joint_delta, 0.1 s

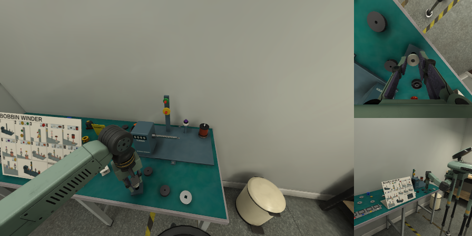R joints -113 94 76 138 77 96 107, 455 216 63, 0 0 -100, -72 69 -1, 28. Torso joints 608. Base. Camera 243 12 554, 80 11 -58, 14 -99 0

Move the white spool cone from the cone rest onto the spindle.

R545539442469433519470491 B500500500
